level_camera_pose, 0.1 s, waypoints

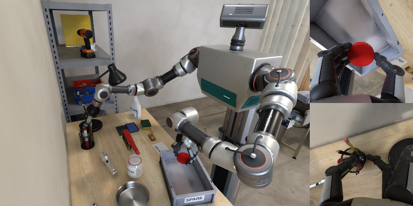R -414 624 958, -49 84 -23, -27 11 96, 25, tips 0 -22 145, 23 101 131, 0 20 147, -23 102 129. L 159 636 707, 1 100 0, -82 1 58, 61, tips 0 39 145, 23 -31 146, 0 -40 147, -23 -34 147. Base. Camera 757, 1 43 90, 100 -3 0
R396656489451584477473511596025t500500500i500500500m500500500r500500500 L540659427501600500418501558061t500500500i500500500m500500500r500500500 B500500500

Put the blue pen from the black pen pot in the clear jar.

R396656489451584477473511596022t500503500i500503497m500498500 L540660427501600500417501556046t500479496i500507499m500516498r500510498
